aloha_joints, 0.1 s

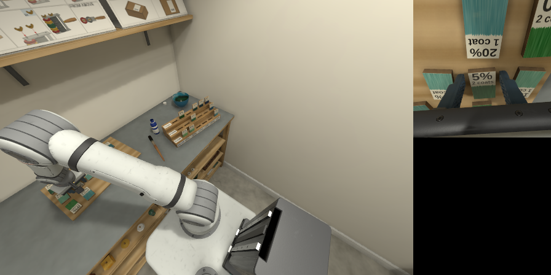R joints -23 50 93 -13 18 24, 669 246 865, 34 7 -94, -19 98 0, 52. Torso joints 547. Base. Camera -32 87 1574, 37 -53 -76, -82 -57 0
[-0.407, 0.864, 1.631, -0.231, 0.310, 0.421, 0.47, 0.547, 0.000, 0.000, 0.000]

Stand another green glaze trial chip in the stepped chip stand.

[-0.407, 0.865, 1.630, -0.231, 0.310, 0.421, 0.11, 0.547, 0.000, 0.000, 0.000]
